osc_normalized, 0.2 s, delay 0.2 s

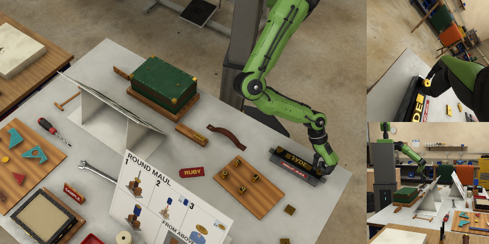R 304 -487 868, -10 -25 -96, 90 -44 2, 10, tips 15 30 124, 16 65 126, 6 44 74, -10 40 66. Base. Camera 14 -1294 2150, -18 56 -81, 96 29 -1

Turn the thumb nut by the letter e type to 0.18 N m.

[0.000, -0.005, 0.005, 0.058, -0.129, -0.568, 1.00, 0.001, 0.011, -0.001, 0.002, -0.009, -0.007, 0.000, 0.001, -0.013, 0.000, 0.004, -0.010, 0.000, 0.000, 0.000]
